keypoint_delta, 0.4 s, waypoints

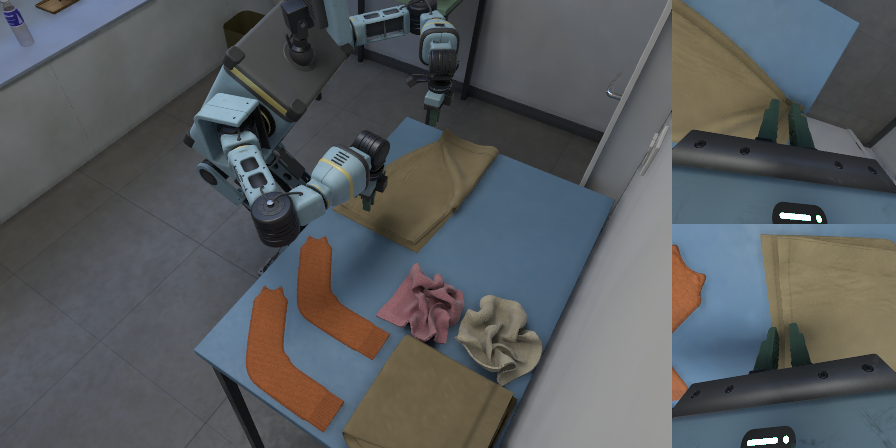R 62 1087 961, -1 100 0, 43 0 90, 15. L 280 1071 1292, 1 100 0, 45 0 90, 15. Base. Camera 1962, -2 77 63, 100 3 0

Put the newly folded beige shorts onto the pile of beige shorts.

R500500499500501501500501501 L500500499500500501500500501 B529437567
